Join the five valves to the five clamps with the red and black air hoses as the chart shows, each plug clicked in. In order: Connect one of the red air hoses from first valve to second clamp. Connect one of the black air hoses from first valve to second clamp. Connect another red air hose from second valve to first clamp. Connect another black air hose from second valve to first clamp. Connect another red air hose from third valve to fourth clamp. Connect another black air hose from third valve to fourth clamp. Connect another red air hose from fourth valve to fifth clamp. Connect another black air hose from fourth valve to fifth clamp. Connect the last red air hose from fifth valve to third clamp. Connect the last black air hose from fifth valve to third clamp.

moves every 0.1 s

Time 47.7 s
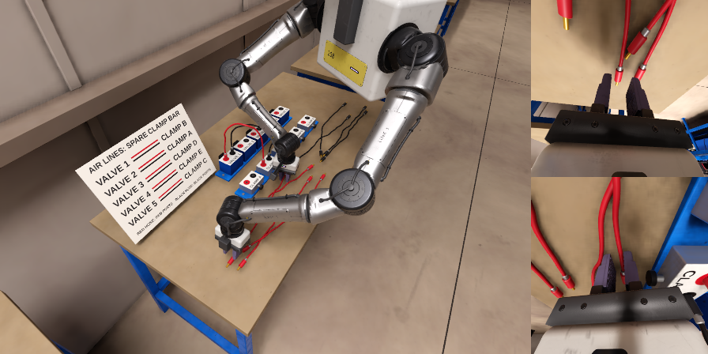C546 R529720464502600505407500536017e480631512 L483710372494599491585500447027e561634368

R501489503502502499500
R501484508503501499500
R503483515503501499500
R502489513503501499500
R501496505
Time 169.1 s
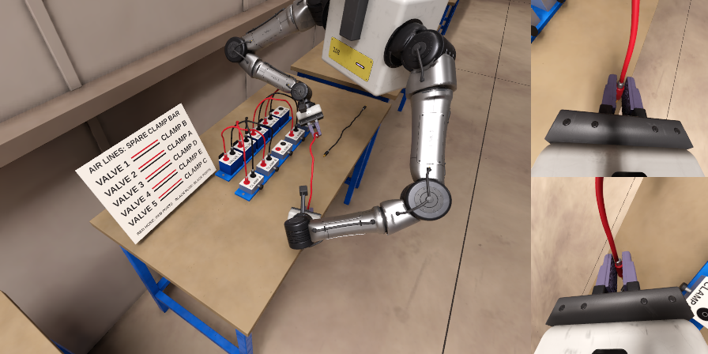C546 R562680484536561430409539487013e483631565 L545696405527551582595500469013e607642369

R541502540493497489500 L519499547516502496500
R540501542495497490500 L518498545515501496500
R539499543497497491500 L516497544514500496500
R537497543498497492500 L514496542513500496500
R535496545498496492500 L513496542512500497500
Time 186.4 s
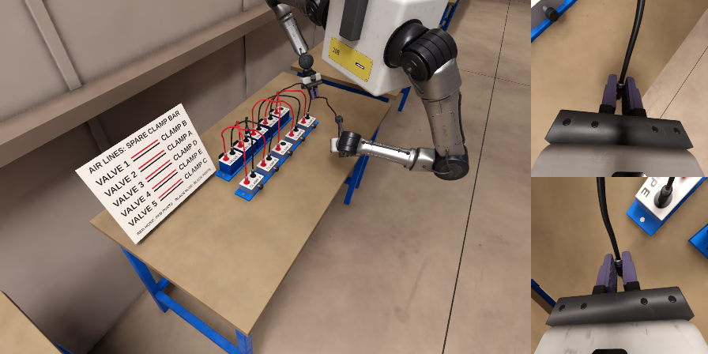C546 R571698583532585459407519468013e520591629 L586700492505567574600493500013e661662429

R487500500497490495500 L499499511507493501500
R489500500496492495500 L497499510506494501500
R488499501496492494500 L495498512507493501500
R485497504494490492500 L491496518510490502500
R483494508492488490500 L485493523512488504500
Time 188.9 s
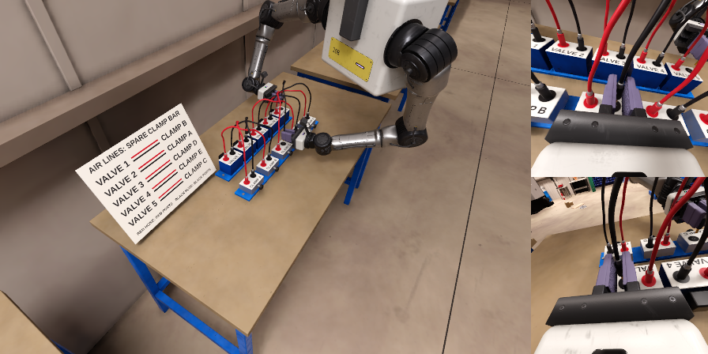C546 R530690567583511446445500416013e516613622 L528697509414510550550500587013e644665472

hold
L500501500
hold
hold
hold
hold
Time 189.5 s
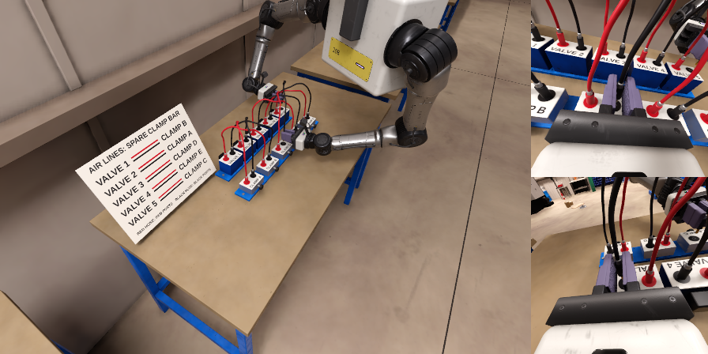C546 R530690567583511446445500416013e516613622 L528697509414510550550500587013e643665472

R499507500499500499500e498507496 L500505500501501501500
R498512500498500498500 L500510500
R499510499 L499509500
R500506500 L499505500
R500504501 L500503501
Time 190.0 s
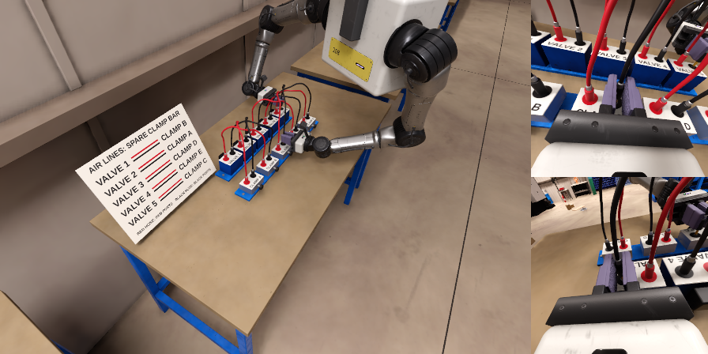C546 R529694567583508446445500416013e516617620 L528701509414509551551500586013e642665473

L500503500
R500502500 L500503500
R500503500 L500502500
R500504500 L500503500
R500505500 L500505500
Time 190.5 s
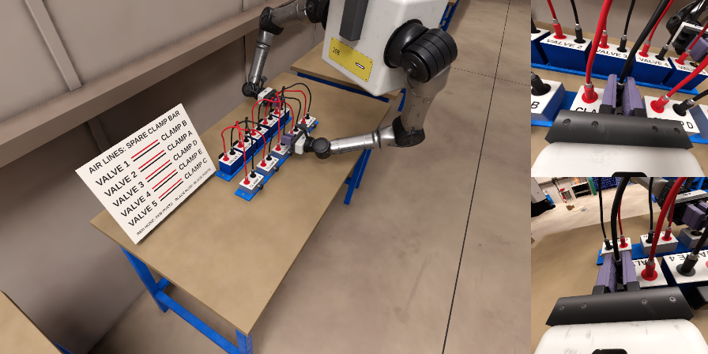C546 R529695567584508446445500416013e516619619 L528702509414509551551500586013e641665473

L500504500
hold
R499502500501500501500
hold
hold
R500503500 L500505500
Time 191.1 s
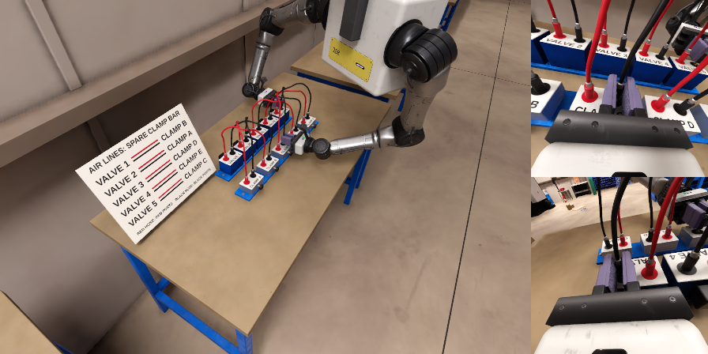C546 R529696567584508446445500416013e516619619 L528702509414509551551500586013e641665474

R500505500 L501507500499499499500
R500507500 L501508499
R500508500501500501500 L501509499
R500509500 L501510499
R500508500501500502500 L501511499
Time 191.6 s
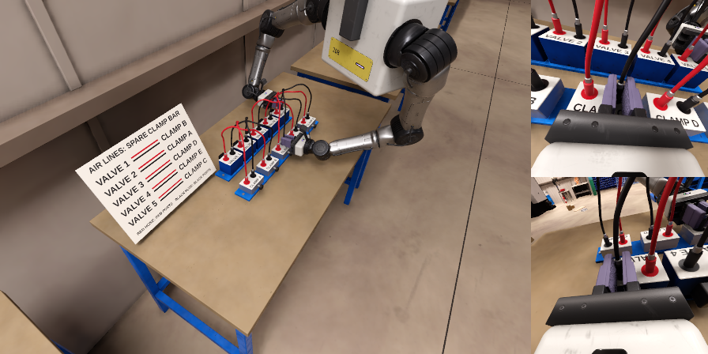C546 R529698567584508446446500416013e517621618 L528705509414508550550500586013e640665475

R500506500
hold
hold
R500503500 L501503500499500499500
R500500500500500501500 L500500500
L500499500500500500500
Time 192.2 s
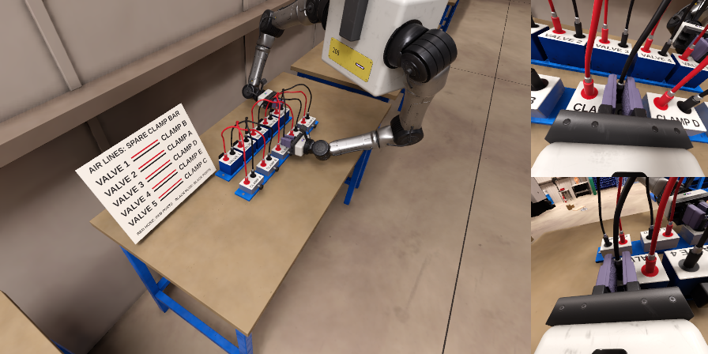C546 R529698567584508446446500416013e517621618 L528705509414509550550500586013e640665475

hold
hold
R500500500500500500528 L500499500500500500528
hold
hold
hold
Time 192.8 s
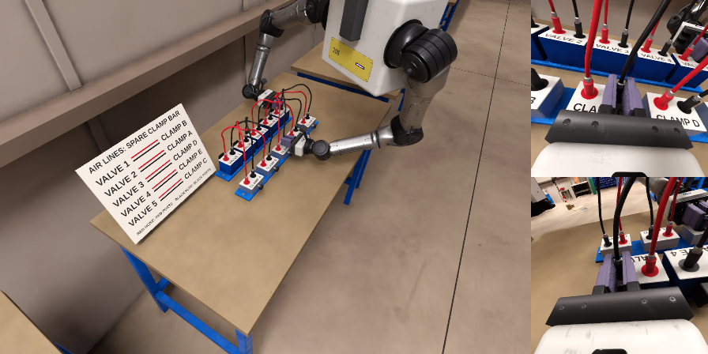C546 R529698567584508446446500416017e517621618 L528704509414509550550500586017e640665475

hold
hold
L500501500
hold
R499500501 L501500500
R494499504 L506499496
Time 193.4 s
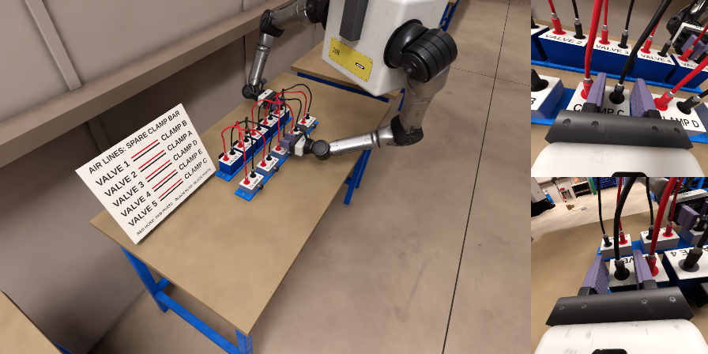C546 R529698567584508446446500416041e517621618 L528704509414509550550500586041e640665475

R489497507 L511498493500501500500
R490496506501500502500 L511497492501504499500
R495495503502500503500 L507498493501507498500
R497494502503500504500 L503498490500509497500
R497493502504500505500 L502497488500510496500
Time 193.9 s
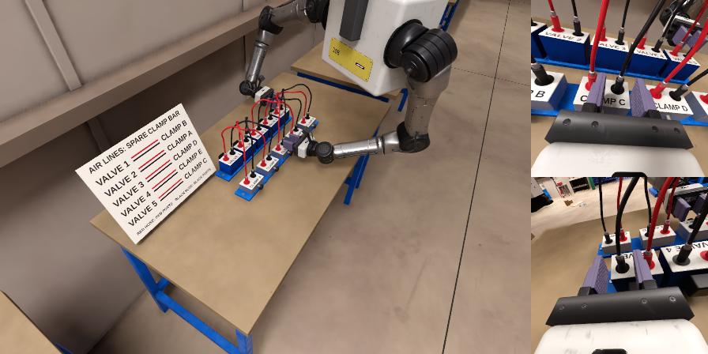C546 R526696570583513446446500416041e516617620 L532703505419511558558498582041e644667465

R496491503504500506500 L501496485499511495500e494511456
R496490503504500507500 L498496483498512494500
R496490502504500507500 L494495480497511493500
R496490502504500507500 L492493480496510492500
R497489503505500507500 L491491481494509491500
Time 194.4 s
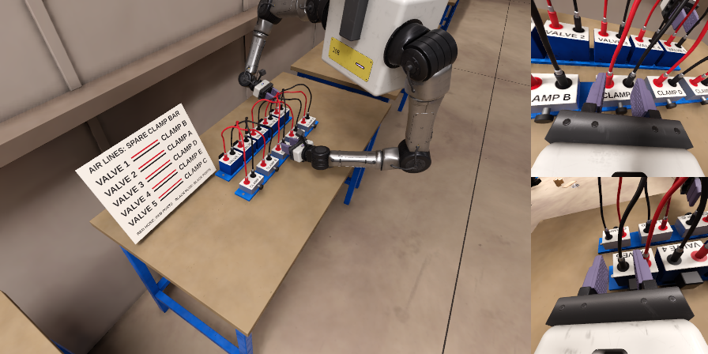C546 R524690571581527448446500416041e515607623 L530700496434522572572493569041e639672445

R497489503505500507500 L490489483492507490500
R495488503505500507500 L491486487491504489500
R495488504505500508500 L493483492491501488500
R495487504505500508500 L499480500491498488500
R494486504505500508500 L504477506490496488500
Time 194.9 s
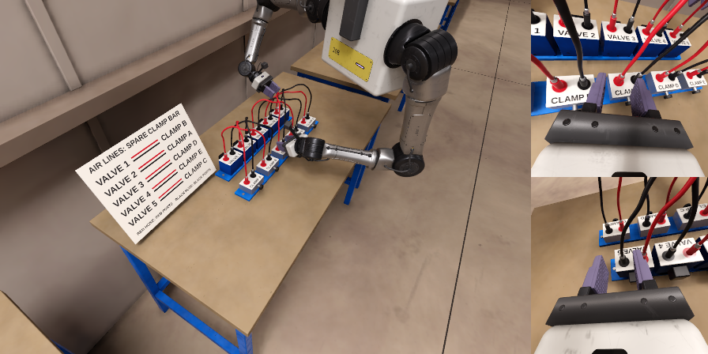C546 R521684573576543451446500416041e514594626 L527692490445546570574489566041e633673445

R494485504505500508500 L510478511490494489500
R493484505505500509500 L514479514490491492500
R493484505505500509500 L519482515490489494500
R493485505506500508500 L521485515491489496500e526484538
R493486504505501507500 L521488512492489499500e528482532
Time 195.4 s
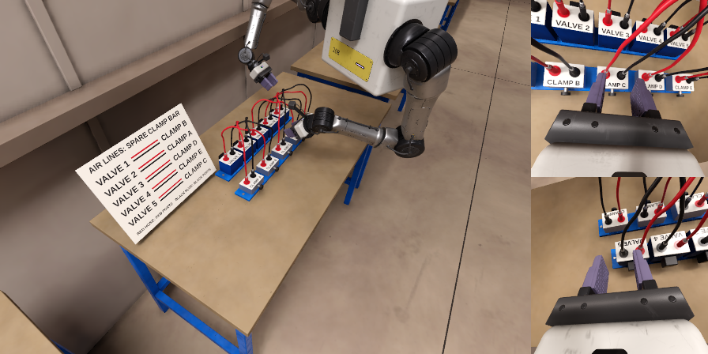C546 R518676575568559456446500416041e514578627 L535682497443565551561492579041e641668464

R493487503504501506500 L519489510493490501500
R495491503503500505500 L516492507495493501500
R496494503502500504500 L511494505497495501500
R497497501 L505497502498497501500
R499498500 L502498501
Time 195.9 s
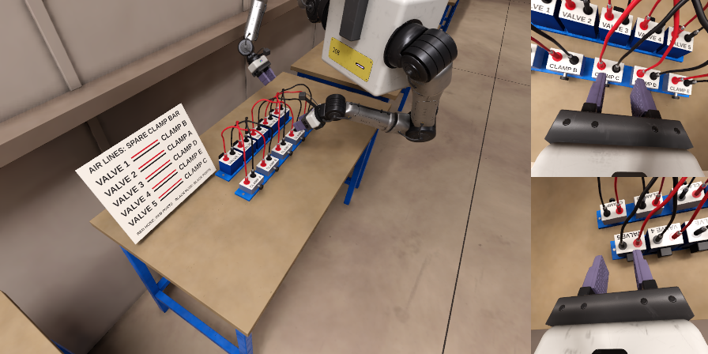C546 R515671577562567459445500416041e515570627 L542678500436567538551499586041e652660475

hold
L501500500
hold
hold
hold
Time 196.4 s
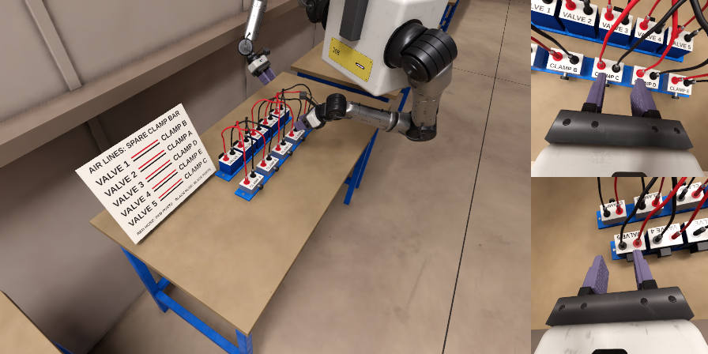C546 R515671577562566459445500416041e515570627 L542678500436567538551500586041e652660475

hold
hold
hold
hold
hold
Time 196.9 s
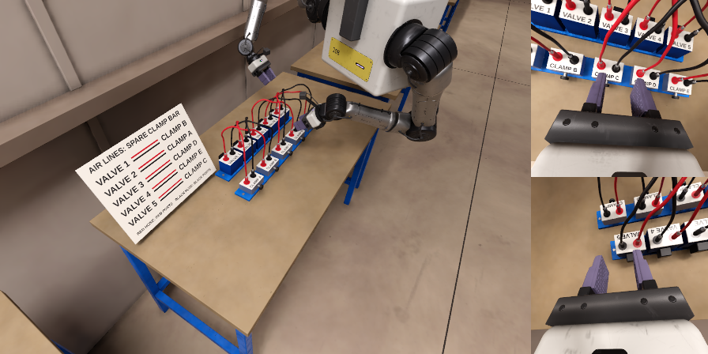C546 R515671577562566459445500416041e515570627 L542678500436567538551500586041e652660475

done
